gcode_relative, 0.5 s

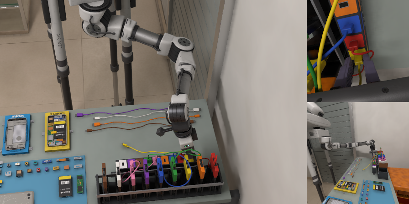R 810 202 99, 18 19 -96, -97 18 -15, 23. Base. Camera 1721 -283 1624, -60 22 -77, 31 95 3

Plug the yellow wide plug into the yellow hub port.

G91 G1 X3.0 Y3.0 Z2.5 A-10.7 B9.9 C-2.2 S22.7
